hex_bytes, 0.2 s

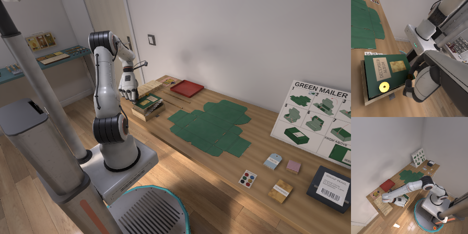R -324 660 1070, 1 100 0, -1 0 -100, 8, tips 24 46 154, 26 85 156, 9 64 89, -14 61 79, -31 59 72. Base. Camera 749, -6 60 80, 99 10 0

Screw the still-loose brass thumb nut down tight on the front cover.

7F37FB8087F8814B3FFFF800800800800800800800800800800800800800800800800800800
